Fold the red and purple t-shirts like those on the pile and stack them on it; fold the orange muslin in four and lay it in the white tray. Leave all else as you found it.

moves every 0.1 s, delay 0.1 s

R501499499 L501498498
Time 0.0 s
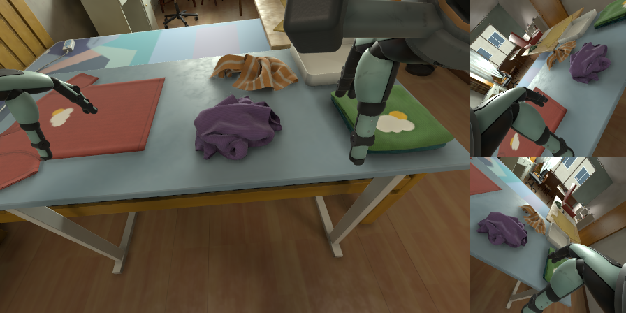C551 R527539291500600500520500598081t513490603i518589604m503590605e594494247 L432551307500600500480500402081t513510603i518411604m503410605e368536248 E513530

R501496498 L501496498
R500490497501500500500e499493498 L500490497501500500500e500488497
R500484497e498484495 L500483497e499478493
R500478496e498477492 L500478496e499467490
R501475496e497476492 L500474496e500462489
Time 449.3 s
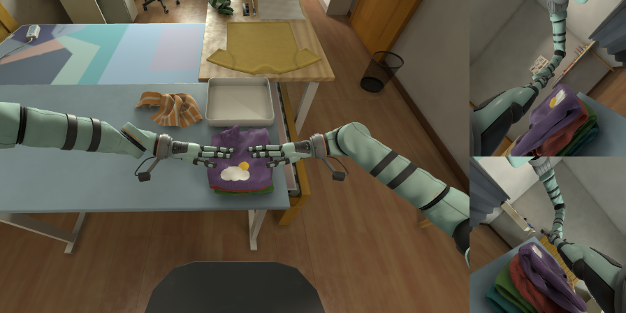C556 R525627325445584499416445499025t547587562i522620581m503629586e607595268 L482626325555584500416555499024t546413562i523380582m503373588e398553295 E500550

R499515506 L501515506
R499516504 L501516504
R499517503 L501517504
R499516504 L501516504
R499513506 L500514505
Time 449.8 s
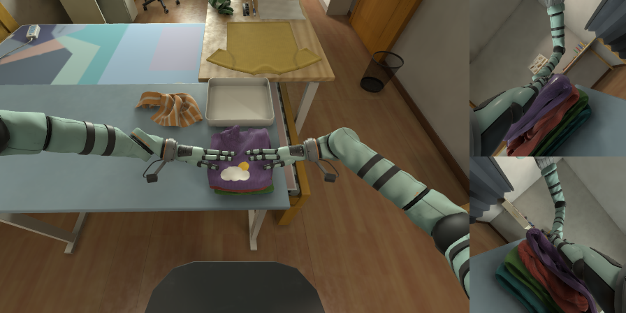C556 R524636329445584499416445499025t547587562i522620581m503629586e601599270 L483636328555584500416555499024t546413562i523380582m503373588e402561296 E500550

R500510510 L500510510
R500507513 L500507513
R500507511 L500507511
R500507508 L500507508
R500506504 L500506504
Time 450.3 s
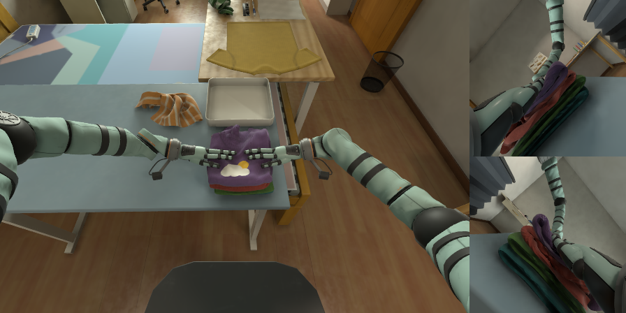C556 R524642334445584499416445499025t547587562i522620581m503629585e595600274 L483642334555584500416555499024t547413562i523380582m503373588e408566298 E500550

R500505502 L500506501
R500503500e498498504 Le506502502
Ri500500501
Lm501497496
Rt499500501m500500501 Lm501496495
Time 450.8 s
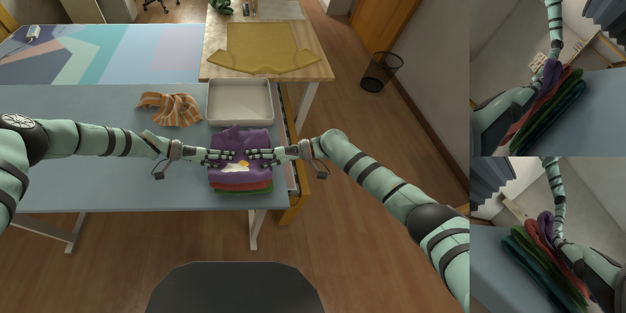C556 R524644336445584500416445499025t547587562i522621580m504629585e595600275 L483644335555584501416555499024t547413562i523380582m503373588e409567299 E500550

Lm500496494
Ri500499500 Lm500496494
Rm500499500 Lm500497494
R499499499t500499501i500499501m500500499 Lm500497494
R499495499 L500494500m500497494
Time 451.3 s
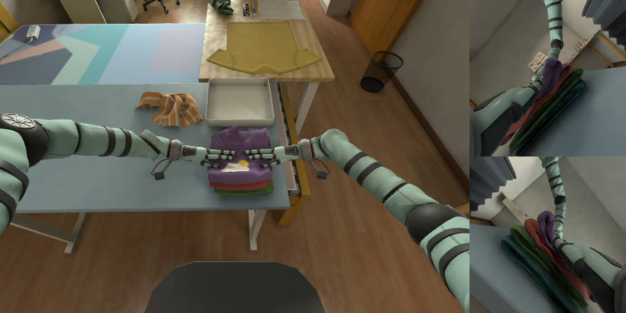C556 R524644336445584500416445500025t547587562i522620581m504629586e595600275 L483644335555584501416555499025t547413562i523380582m504370585e409567299 E500550

R500490499 L500489500m499497493
R500483500m499501498 L500483499m499498497
R500479500t499500500i500500499 L500480499m500501501
R499480500t500501500i500500499 L500481500m500503505
R500484501m500502497 L500483501
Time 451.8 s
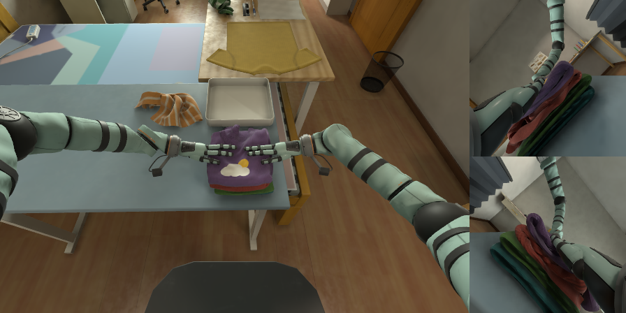C556 R524637336446584500416446500024t546587563i522620582m503627588e598597275 L483637335554584501416554499026t547413562i523380582m504368582e406561298 E500550

R500490507 L500489507
R500495514 L500495514m500501500
R499497521 L500498521m500499499
R500497526 L500498526
R500498523i500500501 L500498523
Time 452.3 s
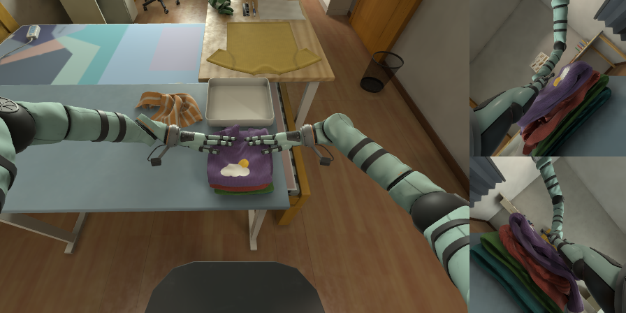C556 R524634343445584499416445499024t547587563i522620581m503627588e592595282 L482634343554584500416554499025t547413562i523380582m504371586e412561301 E500550

R500500516e481498514 L500500516
R500506510e482502509 L500506510
R499512506e482502508 L500512505
R499517503e480503506 L500517503
R500518502i500500499e478504506 L500519502
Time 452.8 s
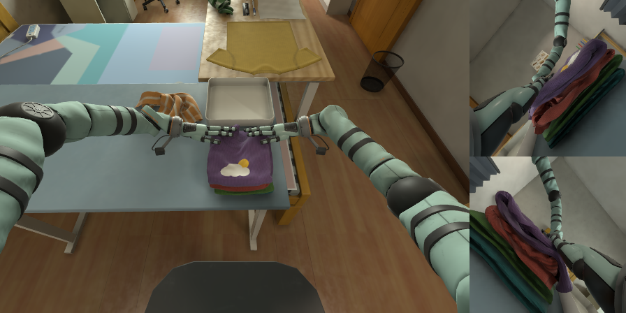C556 R524638351445584499416445499024t547587563i522620582m503627588e583595287 L482638350555584500416555499025t547413562i523380582m504370584e419568302 E500550

R500515501 L500516500
R500511499 L500511499
R500505499 L500505499
hold
R500500498i500500501
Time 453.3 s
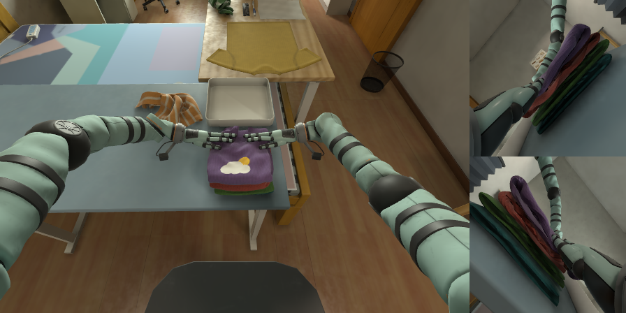C556 R524645352445583499417445500023t546588562i522620581m503627588e578596288 L483645351555584500416555499025t546412562i523380581m504369584e423573301 E500550

Rm500503496
Rm500503495 Lm500501500
Rm501504494
Rm501504494 Lm500502501
R500499499m501504494 L500498499t501501501m500502502
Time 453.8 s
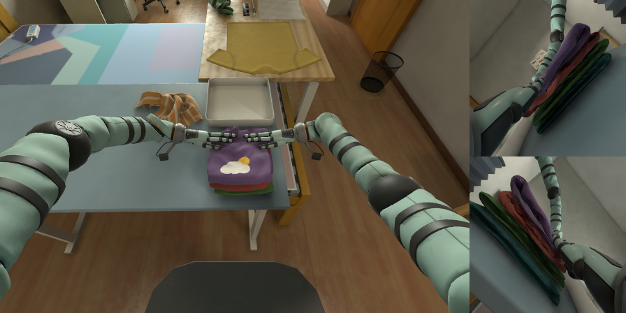C556 R524645352445584499416445500024t546588562i522621581m504628587e578596288 L483645351555584501416555499025t546412562i523380581m504370584e423573301 E500550

R500494499m500502497 L500493499m500502502
R500487498i500499501 L500487499
R500479497t501499502 L500479498m500500501
R500473496m500501498 L500473496
R500476495m500501499 L500476494m500499500
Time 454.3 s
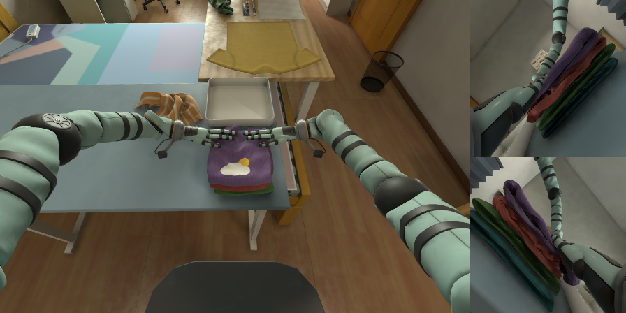C556 R524638351446584500416446500025t547587563i522620582m504628587e584596285 L483639351554584501416554499025t547413563i523380581m504372586e418566302 E500550

R500483492t499501499i500501499 L500483492t500499500
R500490485 L500490485
R500495477m500502497 L500495477e487490497
R500498468t501500500 L500497468m500500499
R500498461 L500497461
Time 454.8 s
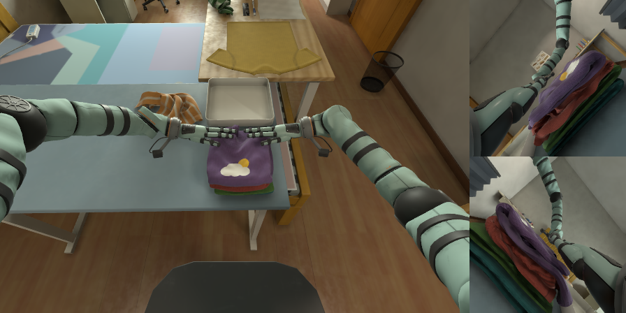C556 R524633343446584500416446500025t547587562i522621581m504629586e593599277 L483633343554584501416554499025t547413563i523380581m504371586e409558300 E500550

R500498458m500501498 L500498458m500500499
R500498459m500501498e521505473 L500498459
R500499463 L499499463
R499499469t499500500 L500499470
R499504477 L500504478
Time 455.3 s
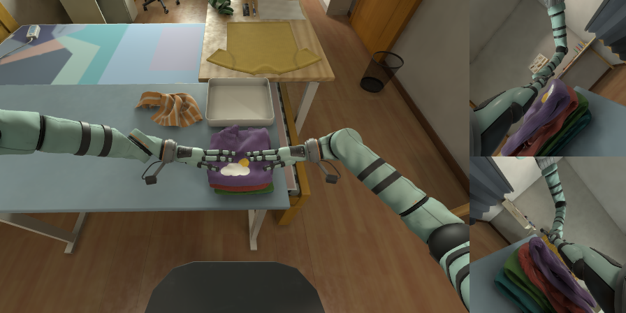C556 R524632323446584500416446500024t548587563i522621581m504627588e604602262 L483632323554584501416554499025t547413563i523380581m504371585e397557294 E500550

R500510484 L500510484
R500518490 L500518490
R500523494 L500523493
R500521496 L500521496
R500515497 L499515498
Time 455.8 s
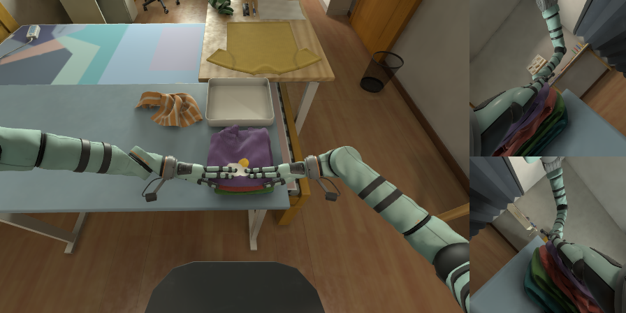C556 R524641317445584500416445500024t547587563i522621581m504627588e602606257 L483641316555584500416555499025t547413563i523380581m504371585e397565292 E500550

R500508498 L500508498
hold
Rm499503496 Lm500500501
Ri500499500m499503495
Rm499503495
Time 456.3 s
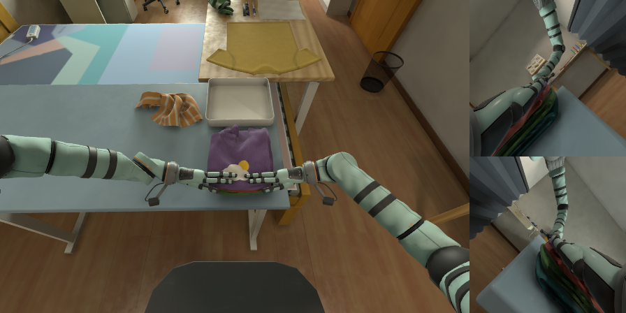C556 R524644316445584500416445500025t547587563i522621581m504628587e601607257 L483645316555584501416555499025t547413563i523380581m504371585e398567292 E500550

Rm500503495
Rm500503495 Lm500501501
R500497499i500500501m500503494 L500497499
R500493499m500503494 L500493499
R500488499i500500501m500503493 L499487499
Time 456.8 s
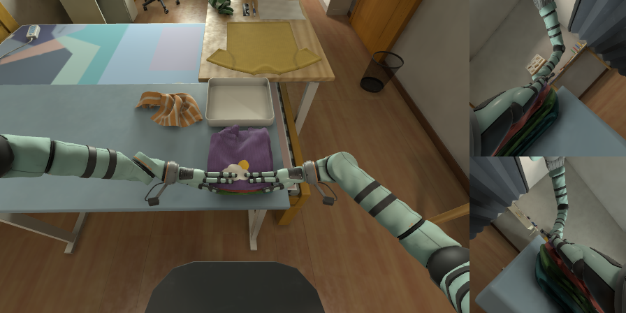C556 R524643316445584500416445500026t547587563i522620581m503630585e602607257 L483643316555584501416555499025t547413563i523380581m504371586e398566292 E500550

R501482499m500502495 L499481499
R501477500m501500500 L499477499m500500499
R502474500m500498504 L498474500e496479502
R503473500m500498504 L497473500
R504473500m500497504 L496474500
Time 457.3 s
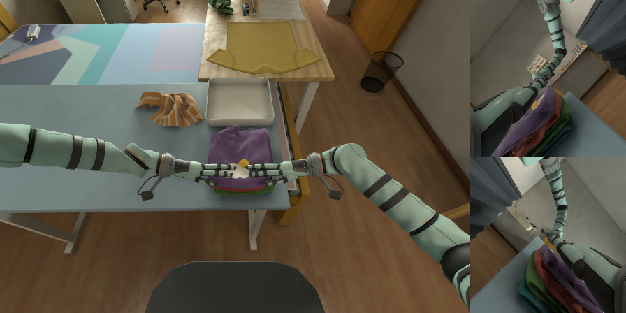C556 R525632317446584500416446500026t547587563i522620582m504631584e607602258 L482631316554584501416554499025t547413563i523380581m504372586e394556291 E500550

R506474500m500498502 L493475500
R510475501 L490475501
R513476502 L487475502
R516476503 L484476502
R518478503 L482479503
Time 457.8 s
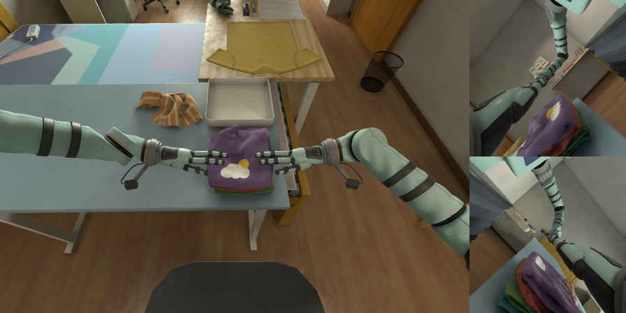C556 R531619318446584500416446500025t547587563i522620582m504629586e613595259 L476618317554584501416554499025t547413563i523380581m504372585e389545288 E500550

R518481503 L483481503
R515485502 L485485502
R511489501 L488489501
R508493500 L492493501
L496496500
